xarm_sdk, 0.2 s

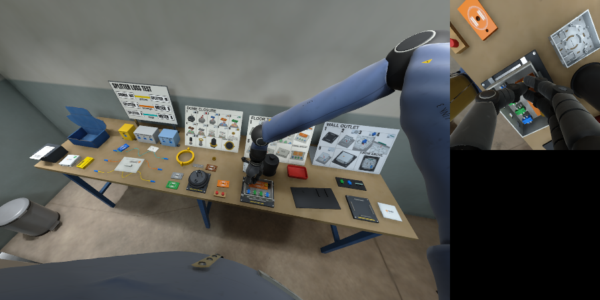R 622 23 71, 0 -1 -100, 89 -46 1, 0, tips 0 -7 176, 15 6 178, -15 7 177. Base. Camera 132 24 850, 64 22 -74, 32 -95 0
arm.set_servo_cartesian([622.1, 23.0, 71.3, 179.6, 0.5, 62.4])
arm.set_gripper_position(0)
arm.move_thumb(0.0, -6.6, 175.9)
arm.move_index(15.2, 5.9, 178.0)
arm.move_middle(-15.2, 6.7, 177.5)
base.move(0.0, 0.0, 0.0)

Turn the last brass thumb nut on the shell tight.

arm.set_servo_cartesian([622.5, 22.5, 64.3, 179.7, 0.4, 46.4])
arm.set_gripper_position(2)
arm.move_thumb(0.0, -6.0, 176.0)
arm.move_index(15.2, 5.2, 177.8)
arm.move_middle(-15.2, 6.2, 177.0)
